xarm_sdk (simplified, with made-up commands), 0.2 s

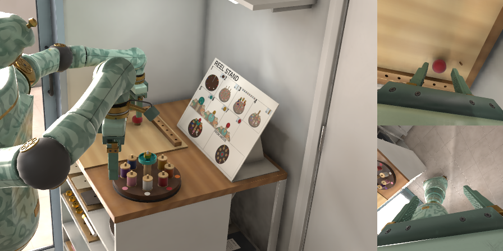R 375 -167 366, 0 0 -100, 0 -100 0, 110. L 397 672 67, 1 0 -100, -41 91 -1, 56. Base. Camera 453 -1327 1086, 6 88 -47, 100 -5 5
right.set_servo_cartesian([375.4, -167.5, 366.1, -180.0, 0.0, 0.0])
right.set_gripper_position(850)
left.set_servo_cartesian([396.7, 671.6, 67.0, -179.6, 0.4, -156.0])
left.set_gripper_position(436)
base.move(0.0, 0.0, 0.0)

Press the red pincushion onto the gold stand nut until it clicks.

right.set_servo_cartesian([375.5, -167.4, 366.1, -180.0, 0.0, 0.0])
left.set_servo_cartesian([402.4, 672.3, 53.7, -179.6, 0.3, -156.0])
